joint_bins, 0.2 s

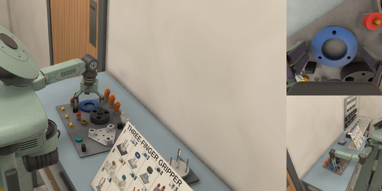R joints -90 99 87 83 82 94 130, 615 429 23, 0 0 -100, 83 -56 0, 117. Torso joints 616. Base. Camera -15 -936 1014, 49 70 -52, 84 -53 9

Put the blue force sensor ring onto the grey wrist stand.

128 128 128 128 128 128 128 187 128 128 128 128
